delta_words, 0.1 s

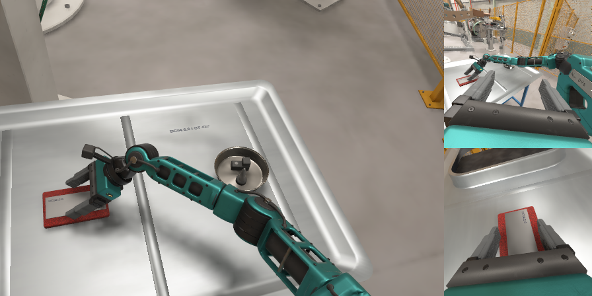R -243 851 528, -77 61 -19, -24 0 97, 78. L -120 554 29, 51 13 85, 86 3 -51, 94. Camera 890, 10 76 65, 99 -13 0

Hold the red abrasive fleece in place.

R right 17 up 33 away 1 cw 3 open 4 L right 0
